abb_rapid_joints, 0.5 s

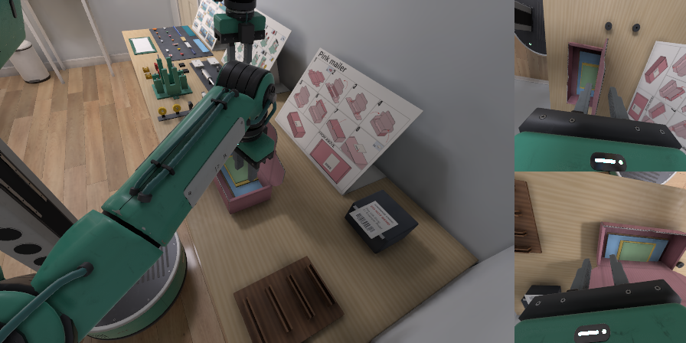R joints 36 47 -44 109 60 -95 19, 535 -274 177, 5 9 -99, -42 90 6, 34. L joints 75 12 -76 86 74 -100 -10, 591 -29 293, -1 0 -100, 99 14 -1, 30. Torso joints 825. Base. Camera 421 -621 569, 26 63 -74, 94 -32 5
T_ROB_R: MoveAbsJ [35.8,47.5,-43.6,109.4,60.1,-95.2,19.4], vmax, fine, tool0;
T_ROB_R: g_MoveTo 33.7;
T_ROB_L: MoveAbsJ [74.7,11.6,-75.6,86.4,74.5,-100.2,-10.5], vmax, fine, tool0;
T_ROB_L: g_MoveTo 30.0;
Set_torso [824.7];
Set_base [0.0,0.0,0.0];

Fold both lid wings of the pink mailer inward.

T_ROB_R: MoveAbsJ [40.9,51.4,-39.6,91.7,83.7,-87.7,-56.1], vmax, fine, tool0;
T_ROB_L: MoveAbsJ [74.7,11.7,-75.6,86.3,74.5,-100.1,-10.7], vmax, fine, tool0;
Set_base [0.0,-0.1,0.0];
